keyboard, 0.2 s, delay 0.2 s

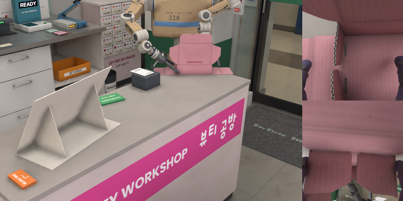R 156 753 2137, 81 59 7, -10 1 100, 126, tips 0 -72 145, 0 74 146. L 346 729 2140, 5 86 -51, -100 3 -4, 126, tips 0 75 146, 0 -74 147. Base. Camera 775, 0 41 91, 100 0 0

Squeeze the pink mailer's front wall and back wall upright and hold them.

R> x11 thumb 0 -3 -1 index 0 5 -1
